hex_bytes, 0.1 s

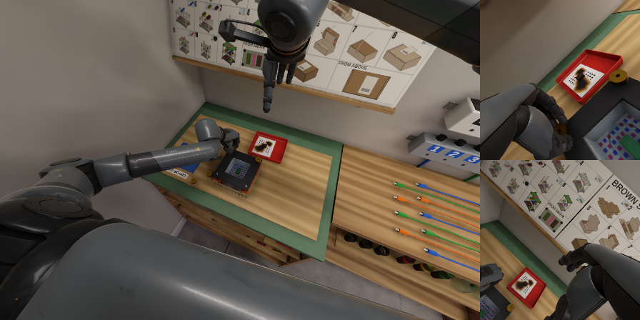R 77 258 378, 0 100 0, 27 0 96, 96, tips 17 -13 122, 29 106 123, 6 107 125, -18 107 121. L -37 612 472, 0 100 -1, -54 -1 -84, 16, tips 19 -29 123, 25 -61 123, 6 -63 124, -13 -40 59. Base. Head 16 56. Camera 712, 0 83 56, 100 0 0

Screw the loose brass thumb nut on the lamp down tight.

80080080080080080000080080080080080080080080080080080080080E8048017FD7FEA0AFC27F98148078008008008007EC80B800800800800800800800800
